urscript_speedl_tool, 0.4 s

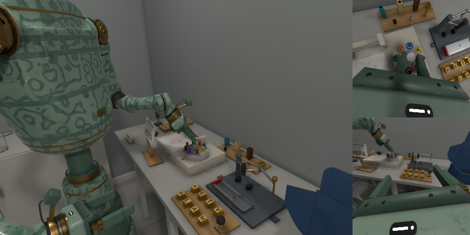R -174 369 412, 77 8 63, 63 -25 -74, 110. L 44 407 822, 59 81 -2, -3 0 -100, 25. Base. Camera 543, -3 35 94, 100 8 0

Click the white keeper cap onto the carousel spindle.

speedl(in_tool([0.000, 0.000, 0.000, 0.00, 0.00, 0.00]), a=5) # right
rq_move(0) # right
speedl(in_tool([-0.012, 0.000, 0.017, 0.00, 0.01, 0.00]), a=5) # left
rq_move(255) # left
set_base([0.000, 0.000, 0.000])
